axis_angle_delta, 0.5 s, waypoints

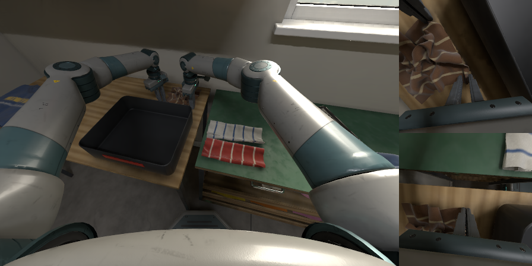R 751 44 13, 2 -1 -100, -95 31 -2, 3. L 797 232 13, 2 -1 -100, -81 59 -3, 19. Base. Head 0 52. Camera 130 1 552, 61 0 -79, 0 -100 0

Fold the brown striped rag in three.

right position: 0.0 0.0 -0.4; rotation: 0.39 0.90 -0.18 0.3; gripper: 0.5
left position: 0.2 0.0 -0.6; rotation: 0.33 0.69 -0.65 0.4; gripper: 1.1
base: 0.0 0.1 0.0
head: 0.2 0.0
